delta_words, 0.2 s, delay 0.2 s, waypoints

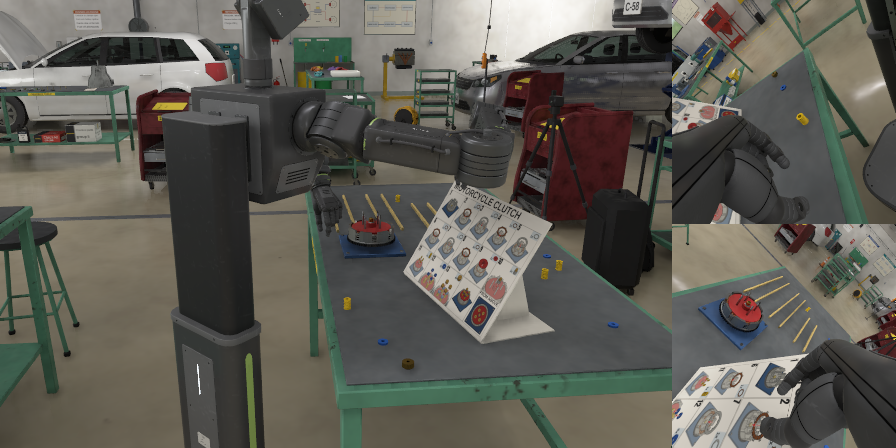R 315 366 1454, 0 100 0, -17 0 99, 15, tips 13 20 104, 13 58 105, 5 36 62, -8 34 55, -18 33 50. L -33 512 1518, 0 100 0, -46 0 89, 19, tips 13 -17 104, 13 -61 105, 5 -37 63, -8 -34 55, -17 -33 50. Base. Camera 1504, 0 31 95, 100 0 0

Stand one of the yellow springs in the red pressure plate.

R right 0 cw 1 open 1t500500500i500500500r500500500l500500500 L right 24 down 33 near 74 cw 20 close 1t499500500i500500500m500501500r500500500l499500500 B500500500
